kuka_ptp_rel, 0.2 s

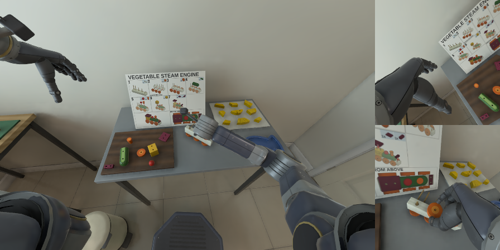R joints 22 54 -77 101 15 -96 99, 523 -40 70, 18 27 -95, 85 -53 1, 23, tips 15 20 124, 14 70 125, 7 45 62, -10 42 56, -22 41 51. L joints 74 95 -43 91 84 -102 16, 451 387 358, 0 0 -100, -100 0 0, 96, tips 15 12 123, 21 -106 124, 4 -106 125, -13 -107 122, -28 -104 102. Torso joints 579. Base. Camera 112 4 578, 66 2 -75, 3 -100 0

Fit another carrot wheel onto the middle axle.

R: PTP_REL {A1 0.27, A2 -0.23, A3 0.12, A4 0.10, A5 0.11, A6 0.34, A7 -0.02}
R: GRIP(9.5)
R: SET_thumb({thumb_x -0.5, thumb_y -15.2, thumb_z 3.1})
R: SET_index({index_x -2.3, index_y 14.2, index_z 3.4})
